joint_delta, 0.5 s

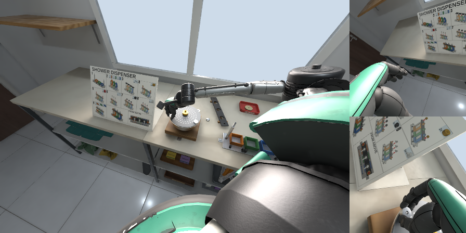R joints 77 74 -95 122 42 -57 67, 455 -260 108, 0 1 -100, 100 -6 -1, 12, tips 15 34 124, 24 58 125, 6 63 124, -10 42 56, -22 42 51. L joints 91 66 -54 132 80 -100 60, 379 197 391, 0 0 -100, -100 0 0, 96, tips 15 12 123, 21 -106 124, 4 -106 125, -13 -107 122, -28 -104 102. Torso joints 356. Base. Head -32 45. Camera 81 -42 554, 58 -37 -72, -53 -85 2

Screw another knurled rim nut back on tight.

R498371514464475192881488t502518494i498491497m500492497r500500500l501499501 L502497500498500498501500 T499 B500500500
